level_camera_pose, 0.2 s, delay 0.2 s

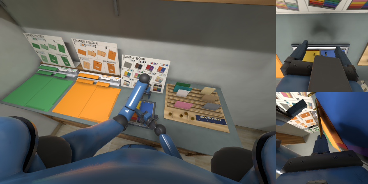R -12 666 300, -69 20 69, -7 94 -34, 1. L 47 668 446, 2 100 8, 91 2 -41, 94. Base. Camera 731, 0 81 58, 100 0 0
R497667325431520569493594466001 L512667361502600508591502459094 B500500500

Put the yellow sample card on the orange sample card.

R497667325431520569493594466022
